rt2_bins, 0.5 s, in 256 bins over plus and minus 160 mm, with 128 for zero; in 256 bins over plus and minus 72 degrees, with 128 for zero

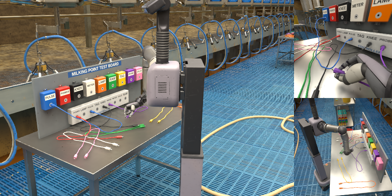R 287 -333 850, 12 73 -68, 99 -16 0, 4, tips 14 26 104, 14 49 105, 5 37 55, -8 34 49. Base. Camera -14 1433 1530, 9 -95 -30, -100 -10 0

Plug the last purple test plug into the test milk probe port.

0 133 96 167 123 121 84 255 128 128 128 128 128 128 128 129 127 128 129 127 128 128 128
